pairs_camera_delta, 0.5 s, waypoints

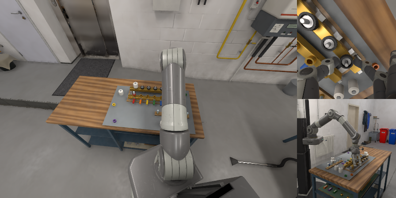R 187 -101 1065, 0 63 78, 76 -50 41, 35, tips 0 -31 176, 30 112 168, 0 27 178, -30 113 166. Base. Head -22 51. Camera 862, 0 -63 -77

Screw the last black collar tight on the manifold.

position x=+0 y=+0 z=+0 rotation rx=+0.5 ry=-41.2 rz=-50.8 grip=-2 thumb thumb_x=+0 thumb_y=+1 thumb_z=+0 index index_x=+0 index_y=+11 index_z=-9 middle middle_x=+0 middle_y=-3 middle_z=-1 ring ring_x=+0 ring_y=+10 ring_z=-8 | base forward=+0 left=+0 turn_left=+0.0
